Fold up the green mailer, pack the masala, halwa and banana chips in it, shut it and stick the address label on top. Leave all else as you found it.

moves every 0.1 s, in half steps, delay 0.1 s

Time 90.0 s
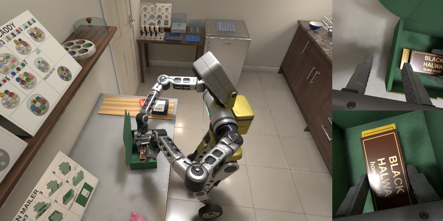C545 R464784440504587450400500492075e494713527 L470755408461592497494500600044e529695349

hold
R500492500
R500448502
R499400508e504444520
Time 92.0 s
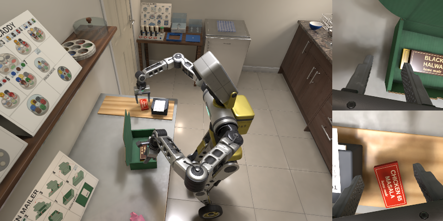C545 R455764541501600495403500478075e521698571 L470755408461592497494500600044e529695349

R493502576512496503500
R498500524
hold
hold
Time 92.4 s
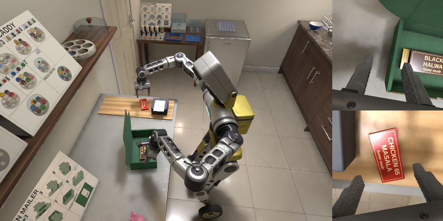C545 R454764551500600500403500476075e522698572 L470755408461592497494500600044e529695349

R498534500
R496570502
R498586502
R498580500
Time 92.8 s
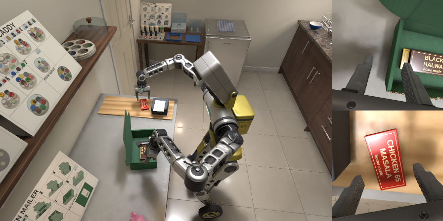C545 R454777551500600500403500476075e520703571 L470755408461592497494500600044e529695349

R500568500
R500552500
R500528500e491506493
R500508500
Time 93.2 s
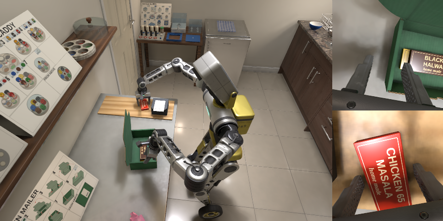C545 R454788551500600500403500476075e518707570 L470755408461592497494500600044e529695349

hold
hold
hold
R500500500500500500471
hold
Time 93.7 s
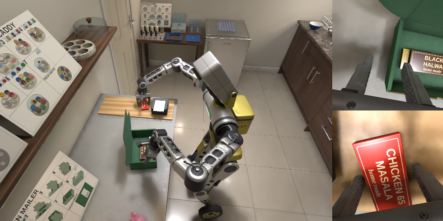C545 R454788551500600500403500476061e518707570 L470755408461592497494500600044e529695349

hold
hold
hold
hold
R500448500
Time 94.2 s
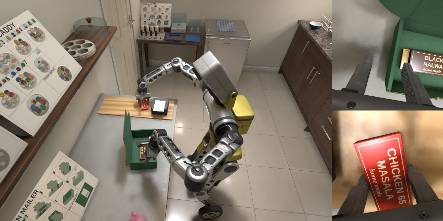C545 R454787551500600500403500476056e518707570 L470755408461592497494500600044e529695349

R500396498
R501374492
R502384480500502498500e510458501
R504416444e493460487
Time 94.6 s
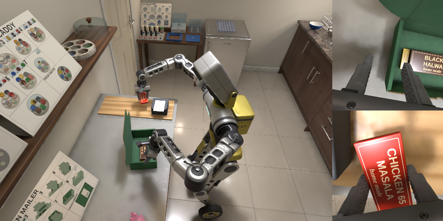C545 R454764549500600500403500477056e522699572 L470755408461592497494500600044e529695349

R507452404500504498500e482472478
R511482385500506500500e469482469
R512496379500506500500e464486462
R512502379e458488454
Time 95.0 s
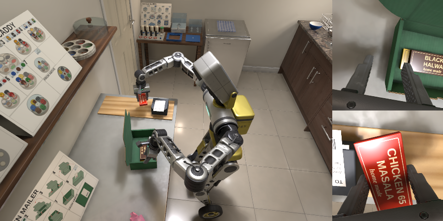C545 R456758523500600501402500481056e516694565 L470755408461592497494500600044e529695349

R510504378498504500500e455488445
R510504376498506500500e456488439
R512502377500506500500e455490431
R512502379500504500500e457494425
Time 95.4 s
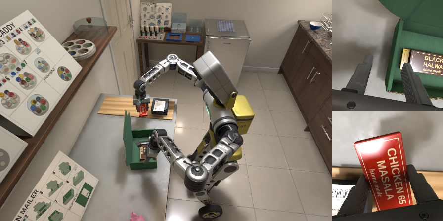C545 R459759499500600501401500484056e506691552 L470755408461592497494501600044e529694349

R510502378498504500500e462496422
R510502378498506500500e464496414
R512502379500506500500e469498406
R512502379500504500500e475502403
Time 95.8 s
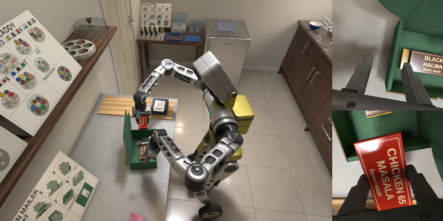C545 R461759472501600501401501488056e498690532 L470755408461592497494501600044e529695349

R512504381500504502500e482506400
R509516384498506502500e488514400
R510536397e491528407
R507574434500502500500e494544435
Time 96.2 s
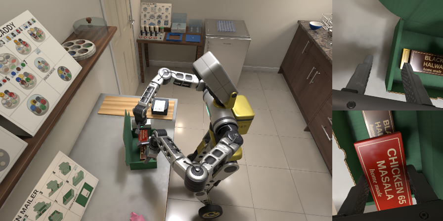C545 R464763447500600500400500491056e495694510 L470755408461592497494500600044e529695349

R501600474e495556467
R498586496e497546490
R500552502
R500524502
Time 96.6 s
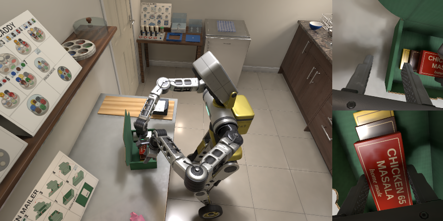C545 R464781443500600500400500492056e494703505 L470755408461592497494500600044e529694349

hold
hold
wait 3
R500498502
hold
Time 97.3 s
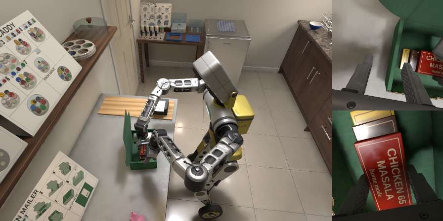C545 R464781444500600500400500492056e494704505 L470755408461592497494500600044e529694349

hold
hold
R500500500500500500519 L499490492504524504500
R500492500 L498480484507550507500
R500454500 L498476478507558507500
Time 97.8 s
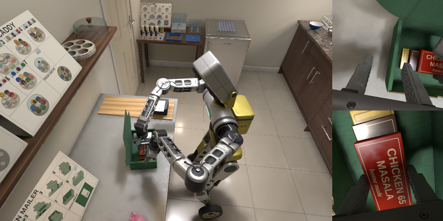C545 R464781444500600500400500492070e494704505 L470754407459591504507499600044e534696344

R500412504498500500469 L498478480507558509500
R500398520496500500500e506440537 L498478482507558509500
R498404538494500499500e509442553 L498478482507558509500
R496418560492500499500e511456575 L496476481507558509500
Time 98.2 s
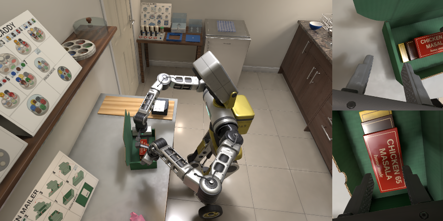C545 R464763447500600498400500492044e495692513 L469749403461588527549495587044e544699338

R494430578488500497500e515470594 L496478481505558509500
R493438588486500497500e520478598 L498478482505558509500
R493440588488500499500e527482595 L498478482507558509500
R494438586488500499500e530488587 L498478482507558509500
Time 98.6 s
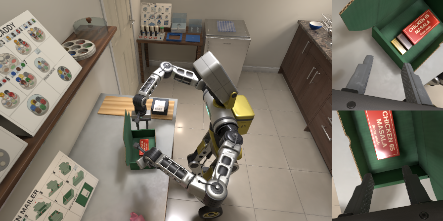C545 R462748464501599489400500492044e499687534 L469744399472584547581495558044e546702336

R494438586488500497500e536488582 L498478482507558509500
R493440588488500497500 L498478482507558509500
R494444580488500499500 L498480484505554509500
R497466550 L499488490503534506500
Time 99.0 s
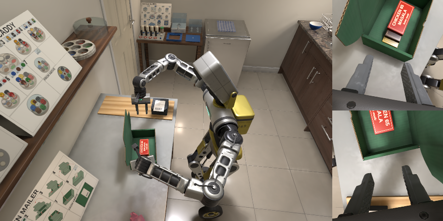C545 R461734483502598480400500492044e507685551 L468739395490579560598498518044e541703339

R498488516498500500500
R500500500
hold
R496502500 L496500500
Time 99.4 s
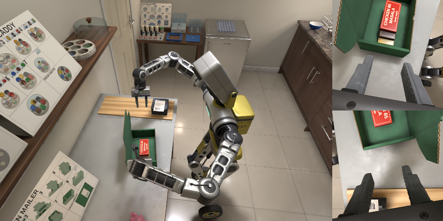C545 R461731487502597477400500492044e508685552 L468738394495578562600500508044e540703339

R472500497 L472500497
R446498495 L448500493
R434498495 L436500494e446490539
R436500496 L438500496
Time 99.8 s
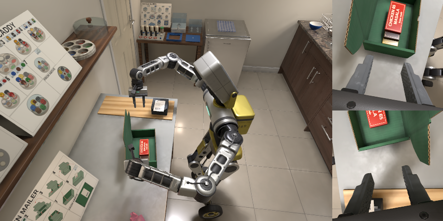C545 R453731486502597478400500492044e504686546 L461738393495578562600500508044e532703345

R440506494 L442504500
R447518491 L447516507
R465538488e483512466 L462532520
R483554486 L481544534
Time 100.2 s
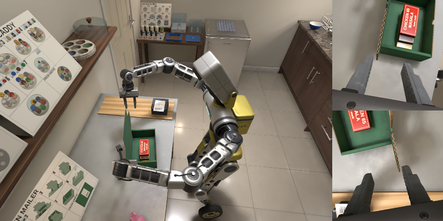C545 R441734485502597477400500492044e499689536 L448740394495578562600500508044e522704354

R495558485 L492548537
R501558486 L496544536
R501536492 L498528522
hold
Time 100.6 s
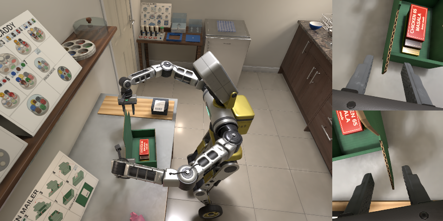C545 R440746482502597478400500492044e498694535 L447750401495579562600500508044e521708356

hold
R500500500500500500460 L500500500500498500460
R500500500500500500460 L500500500500498500460
R500500500500500500460 L500500500500500500465
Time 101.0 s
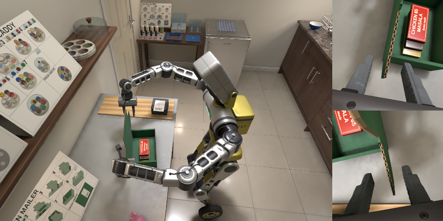C545 R440746482502597478400500492026e498694535 L447750402494579562600500509020e521708355

R500500500500500500489
hold
hold
R504500500500514500500 L502500500500486500500e516490483
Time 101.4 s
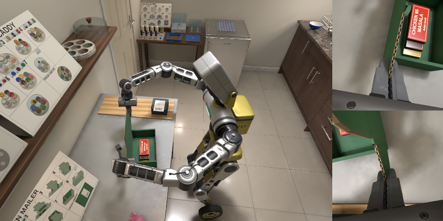C545 R440746482502597478400500492002e498694535 L447750402494579562600500509002e521708356

R508500501500530500500 L506500501500470500500
R508500499500538500500 L508500501498464500500
R506500497500538500500 L506500501498464500500
R506500497500538500500e507484511 L504500502500464500500
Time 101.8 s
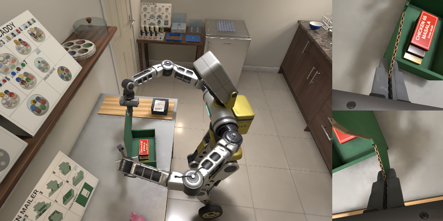C545 R441746481496597478401500517002e499692539 L448750402480579558595500533002e528706348

R509500495500538500500 L506500505498464500500
R507500495500538500500 L506500505498464500500
R505500492500538500500 L503500506498464500500
R505500492500538500500 L503500506498464500500
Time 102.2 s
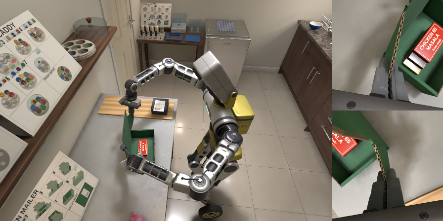C545 R443746480489597480412500547002e501690541 L449750404463579549580500560002e533704344

R505500492500538500500 L503500508500464500500e513476493
R505500490500538500500 L503500508500464500500
R505500490500538500500e503482492 L501500508500464500500
R503500488500538500500e501480488 L501500510500464498500
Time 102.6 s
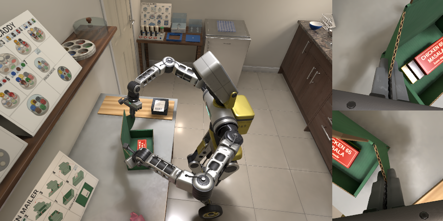C545 R444746478485597483426500567002e501687540 L450750405452578539564500577002e535699343

R503500488500538500500e501484488 L501500510500464498500
R503500488500538502500 L501500512500464502500
R505502488500538504500 L501500512500464504500
R507502489499536506500 L501502512499464506500
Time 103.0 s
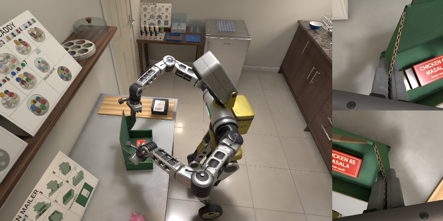C545 R445746475479597488448499586002e501684538 L450750408442578525540501591002e533696345

R507502487497536508500 L503502512501464508500
R507504489497530508500 L505506513501464510500
R505502492497522508500 L505506513501464512500
R505502494497520506500e503484492 L505508513502466516500e476506524
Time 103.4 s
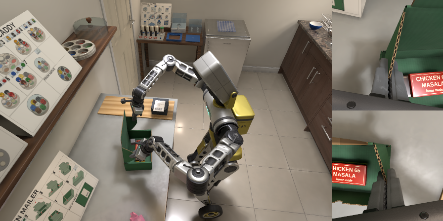C545 R447747473470595492470498595002e502681536 L451751411431572506511502599002e529696348

R505502494497520506500 L505512513502468520500
R509504491497526508500 L505516509504472524500
R511508489495530514500 L507520507503476528500
R513512489494530518500 L510526505503480530500
